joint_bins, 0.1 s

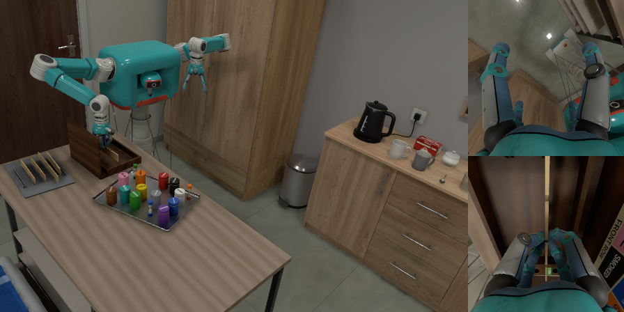R joints 68 105 -84 124 -87 64 -12, 335 -457 83, 4 0 -100, -69 -73 -3, 2, tips 0 -7 123, 9 0 123, 0 9 123, -7 0 122. L joints 113 35 -73 86 -66 97 -13, 418 31 309, 0 0 -100, 0 -100 0, 126, tips 0 73 123, 73 0 123, 0 -73 123, -73 0 123. Torso joints 422. Base. Camera 1796 -1310 1071, -53 67 -51, 73 67 12

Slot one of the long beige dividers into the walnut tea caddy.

127 128 127 127 129 125 125 0 128 128 128 128 128 128 128 128 128 128 128 128 128 128 128 128 128 128 128 255 128 128 128 128 128 128 128 128 128 128 128 128 128 128 128 128
